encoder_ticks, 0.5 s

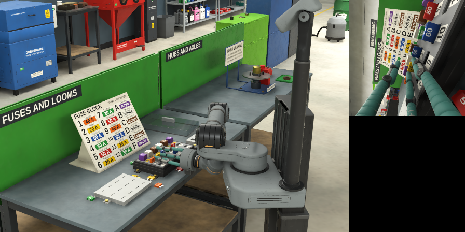R joints 16 87 83 124 68 119 -33, 410 -413 891, 84 -54 -4, -48 -69 -54, 39. Torso joints 748. Base. Camera 426 1730 1875, -4 -94 -35, -100 4 0
2230,3042,2990,3460,2824,3403,1672,39,748,0,0,2048

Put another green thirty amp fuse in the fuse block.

2232,3007,2875,3567,2867,3336,1714,39,748,0,0,2048
